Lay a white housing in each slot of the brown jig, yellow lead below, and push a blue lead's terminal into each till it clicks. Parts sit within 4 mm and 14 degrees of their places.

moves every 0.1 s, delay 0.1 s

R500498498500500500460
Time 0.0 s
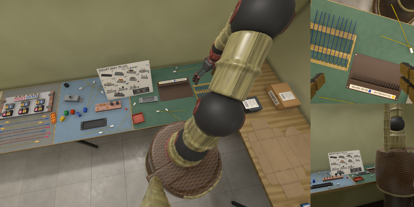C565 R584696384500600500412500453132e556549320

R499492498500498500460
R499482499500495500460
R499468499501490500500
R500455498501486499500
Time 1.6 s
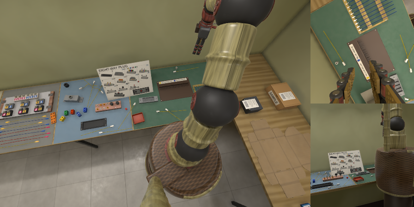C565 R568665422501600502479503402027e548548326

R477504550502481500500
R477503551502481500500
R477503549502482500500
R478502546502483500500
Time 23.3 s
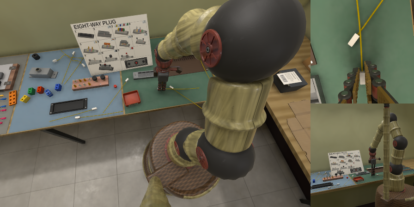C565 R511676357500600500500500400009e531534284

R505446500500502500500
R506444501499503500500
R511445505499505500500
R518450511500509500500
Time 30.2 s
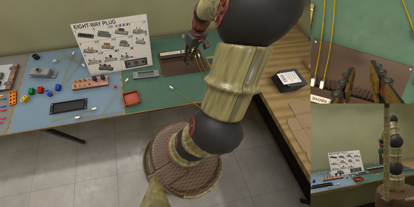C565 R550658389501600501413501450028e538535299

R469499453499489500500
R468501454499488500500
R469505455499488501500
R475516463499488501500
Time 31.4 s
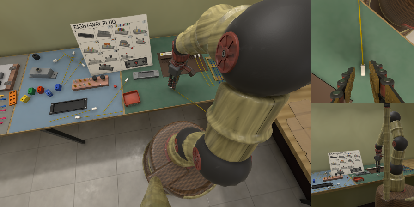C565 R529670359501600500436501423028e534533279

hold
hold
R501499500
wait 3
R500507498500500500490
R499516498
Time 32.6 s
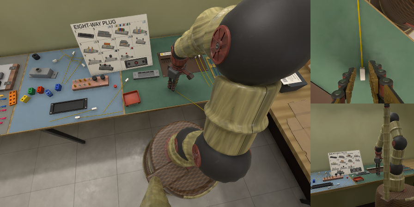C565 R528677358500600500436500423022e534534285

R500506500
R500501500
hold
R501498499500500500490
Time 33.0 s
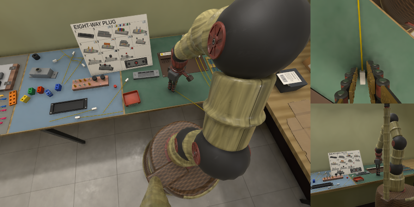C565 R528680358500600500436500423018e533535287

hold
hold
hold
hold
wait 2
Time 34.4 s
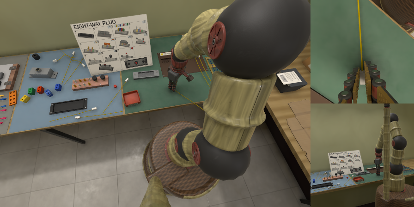C565 R528680358500600500436500423009e533535287

R503465498
R504457496500501500500
R504449497
R504447497500501500500
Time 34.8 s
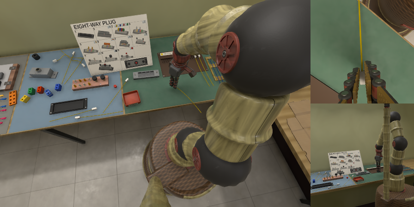C565 R529668357500600500435500424009e534532277

R507447502500503500500
R511450508499505500500
R519461521499507500500
R525474533499510500500
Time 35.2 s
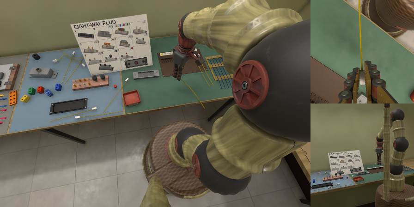C565 R532647359500600501433500426009e535530266

R529490542499512500500
R530499545500513499500
R530503544500513499500
R530503544501513499500
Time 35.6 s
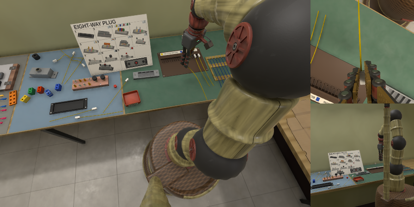C565 R543641374500600499422499438009e536530279

R530503544501513499500
R529503545501513499500
R529504545501513500500
R528507544501513500500
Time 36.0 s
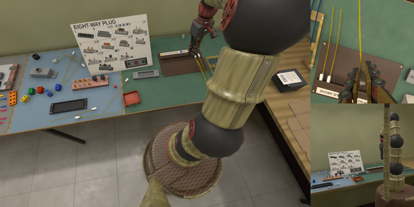C565 R555643392500600499412499453009e539533298

R524515540501512499500
R518524536502511499500
R508536528502510499500
R500544520501509499500
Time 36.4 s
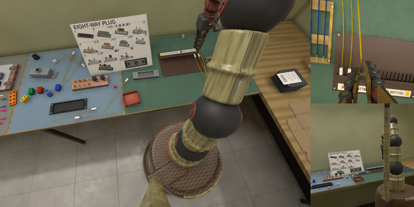C565 R565649409499600499405499469009e544540315

R496547514501507499500
R496542512501506500500
R497531509502505500500
R498521505
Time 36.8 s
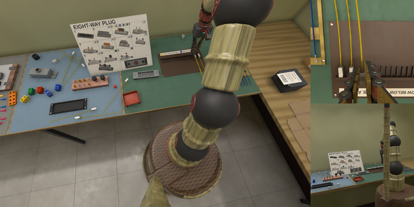C565 R565667416500600499402500480009e546548326

R499509501501502500500
hold
hold
hold
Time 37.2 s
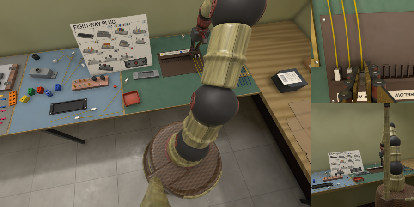C565 R565673418500600500401500483009e547550329

hold
hold
R499498499
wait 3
R499503499
R499508499501499500500
R500510499
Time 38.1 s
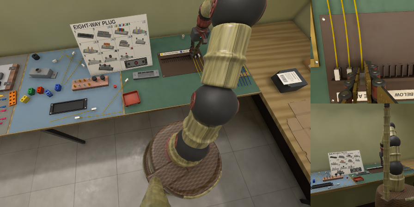C565 R565674418500600500401500483009e547550330

R500508499
R500507499
R499506499
hold
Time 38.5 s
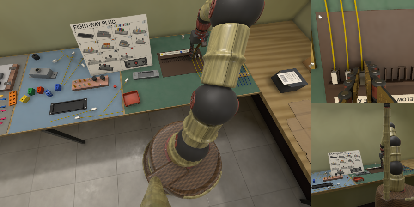C565 R565678418500600501402500482009e547552331

hold
hold
R500498499500500500507
hold
hold
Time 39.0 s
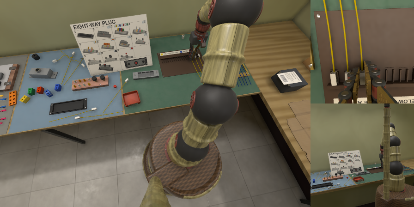C565 R564679418500600501402500482009e547552331

hold
hold
R500499499
hold
hold
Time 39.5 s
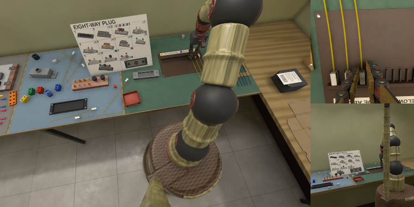C565 R565679418500600501402500482016e547552332

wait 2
R500494499
R500485499500501500500
R498471498500502500512
R495459496500503500500
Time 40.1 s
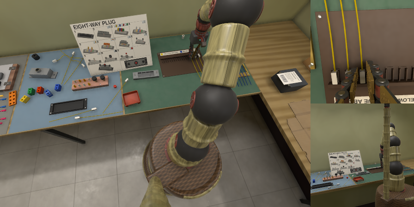C565 R565677418500600500401500483016e547552331

R485456492500505500500
R472460487500507500500
R460473482500508500500
R454486479500508500500
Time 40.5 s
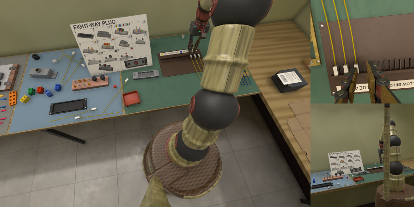C565 R558661415500600501401500490021e543545322

R451495477499508500500
R450498477499508500500
R450498477499507501500
R450499477500507501500
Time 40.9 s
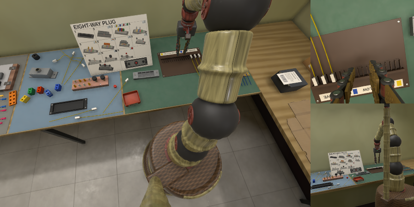C565 R539658407501600501400501501028e536540314

R450498477500508501500
R449499476500508501500
R449499476500508501500
R450499477500508501500
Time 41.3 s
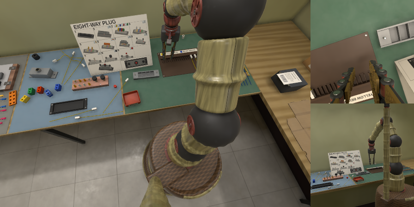C565 R518658398501600501401501512028e529537307

R450498477499508501500
R450498478499508501500
R450499477499508501500
R451499477500507501500
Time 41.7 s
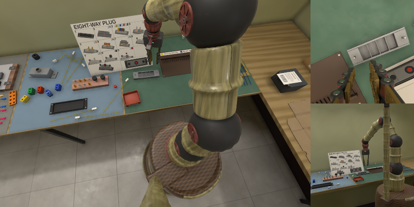C565 R497658390501600500403501524028e524536302

R451499477500507501500
R450498477500508502500
R450500478499508502500
R451503478499508501500
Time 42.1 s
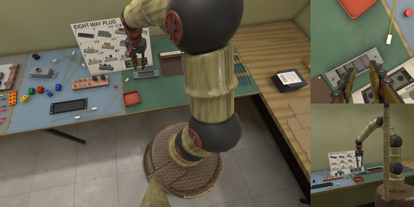C565 R477658380501600501406501534028e518536300

R457511481500509501500
R466522485500509501500
R478526490500507502500
R490524495500505502500
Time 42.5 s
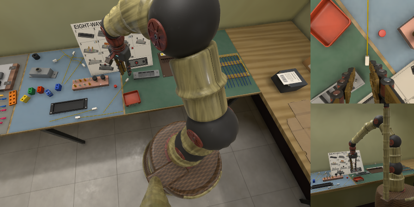C565 R459663373501600501411501546028e511538301

R498514499500503501500
R501506500
hold
hold
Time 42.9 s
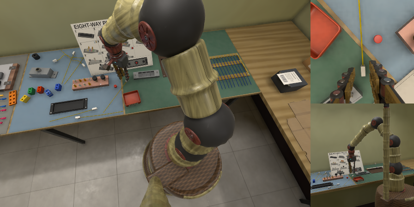C565 R456670372501600500414500550028e508541303

hold
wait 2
R503498500
hold
R502498500
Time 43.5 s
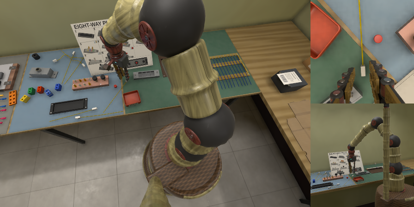C565 R456670372500600500413500550028e508541303

hold
hold
R501507501500500500490
R500515501
R500518501500499500500
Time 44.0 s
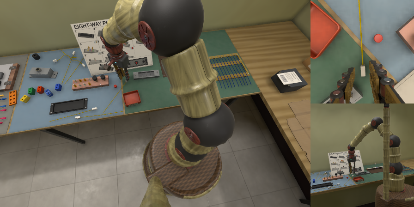C565 R456672372500600500413500550028e508541304

R500515501
R501512500
R502510499
hold
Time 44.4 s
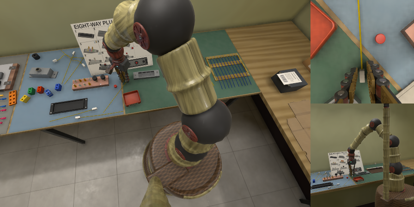C565 R456679372501600500413500549018e505544307

R501501500
hold
R501499500500500500490
hold
hold
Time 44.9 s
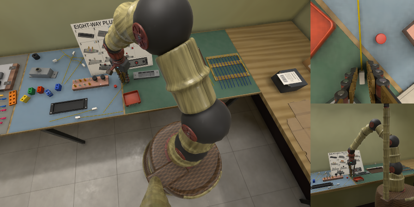C565 R456680373501600500413500549018e505544308

hold
hold
hold
hold
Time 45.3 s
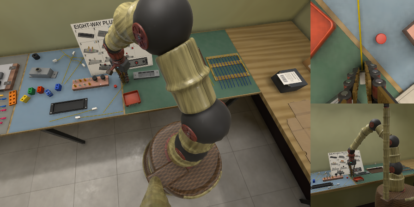C565 R456680373501600500413500549010e505544308

R501498499500500501497
hold
hold
hold
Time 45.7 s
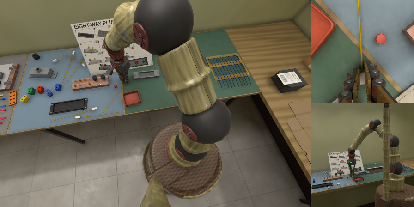C565 R456680372500600500413500549009e505544308

hold
hold
hold
R501489499
R501478498
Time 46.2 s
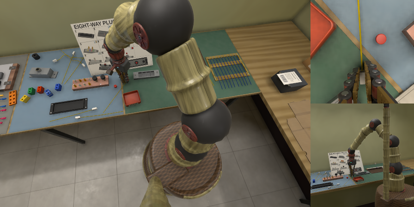C565 R456680372500600500413500549009e505544308

R500464497
R499455496500499500500
R498448496
R499445496
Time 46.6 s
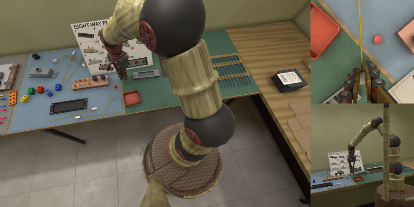C565 R455668371500600501413499549009e509540302

R505445498499498500500
R513449501499496500500
R529462508499493499500
R542476514500491499500
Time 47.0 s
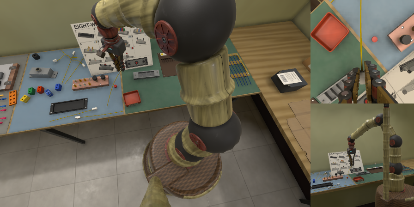C565 R457646371499600501411499546009e516534294

R550490518500490500500
R552498519500490500500
R553502519500490499500
R552501520500490499500
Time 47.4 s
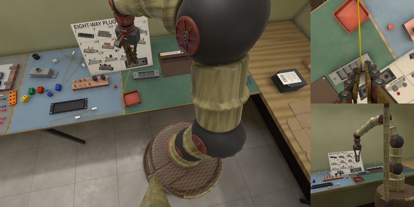C565 R475640377499600500406499534009e522532291

R552501519500490499500
R553502519500490499500
R553502519501490499500
R553502520501490499500
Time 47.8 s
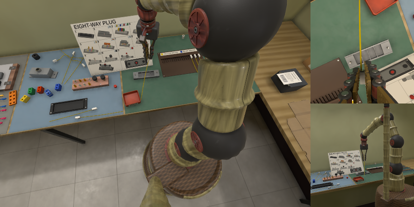C565 R496641385499600500402499520009e527532293

R553502520501490499500
R553502520500490499500
R552502519500490499500
R552502519501490498500
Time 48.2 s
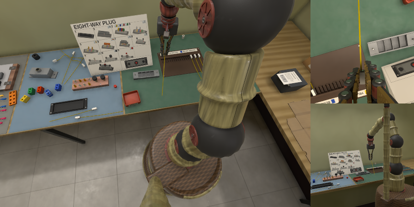C565 R517642393499600500400499506009e531533297

R552502519501490498500
R552501520501490499500
R552503519500490499500
R551505519500489499500
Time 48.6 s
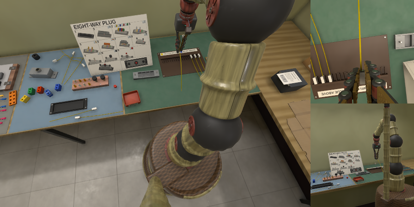C565 R539643400499600500400499491009e536535303

R546512520500489499500
R537522521501491499500
R521536519
R505546516
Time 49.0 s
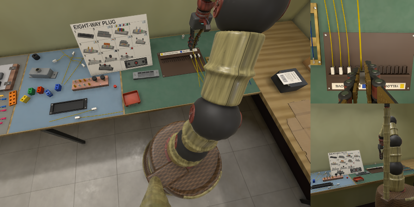C565 R557648409499600499403499477009e542539313

R497548514500503499500
R496543513501506499500
R498533509501505499500
R498521506501503499500
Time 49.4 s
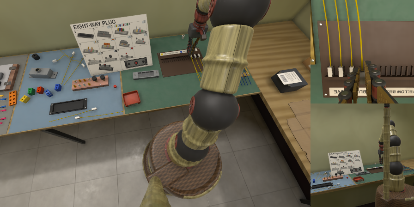C565 R559667415500600499402499480009e544547325

R498510502501502500500
hold
hold
hold
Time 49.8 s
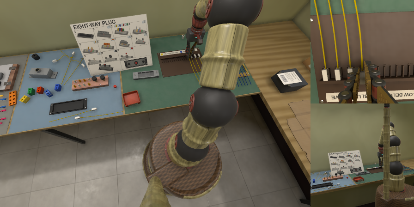C565 R558673417500600500401500483009e544549328

hold
hold
R499498499
R498498499
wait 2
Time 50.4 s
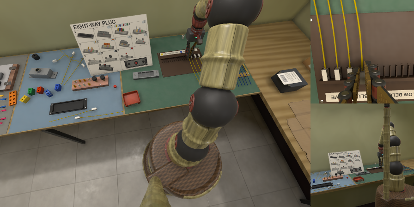C565 R558673417500600500401500483009e544549328

hold
R500503499
R500508499501499500500
R500510499
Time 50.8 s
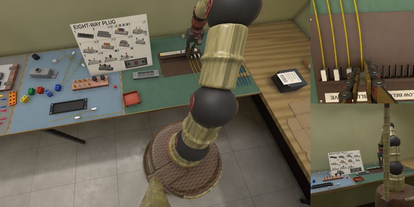C565 R558674417500600500401500483009e544550329

R500508499
R499506500
R499506500
hold
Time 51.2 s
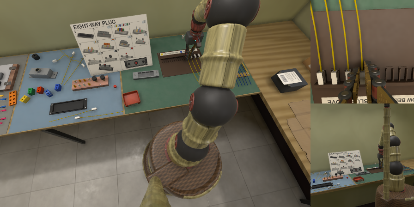C565 R558678417500600501402500482009e544551330

hold
hold
R500499498500500500507
hold
hold
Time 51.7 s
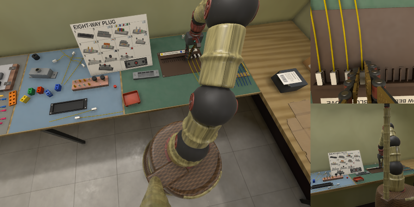C565 R558679417500600501402500482009e544552331

hold
hold
hold
hold
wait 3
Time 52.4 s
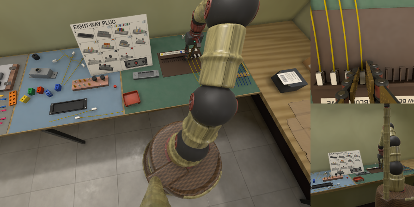C565 R558679417500600501402500482015e544552330

R500494498
R500484498500501500500
R498469498500503500512
R494456496500505500500
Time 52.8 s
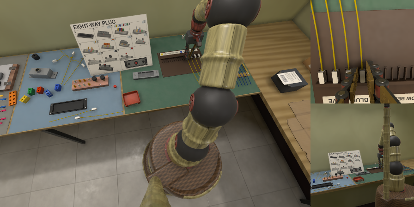C565 R558675417500600501401500483016e544551329

R484454490500508500500
R471462481500511500500
R460476473499513500500
R455488470499513500500
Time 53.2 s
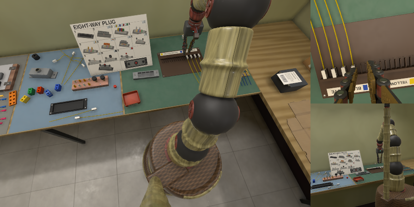C565 R549659412500600501400500496023e540543320

R453496468500512500500
R452498468500512501500
R451498467499513501500
R451499468499513501500
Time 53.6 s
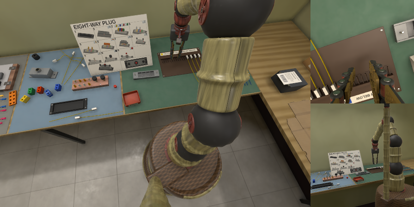C565 R530658400501600501401500514028e534538309

R452499468500513501500
R452499468500512501500
R452499467499512501500
R452500468499513501500
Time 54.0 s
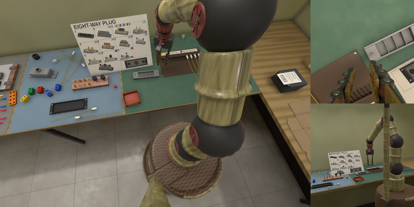C565 R510658387501600501405501531028e529535299

R452499468499513501500
R452499468499513501500
R452499468500512501500
R452500468500512501500
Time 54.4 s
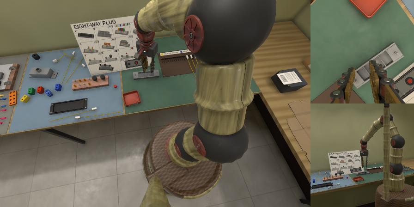C565 R490658374501600500413501549028e525534293

R452499468499512502500
R453499468499513502500
R453499469499513501500
R452499468499513501500
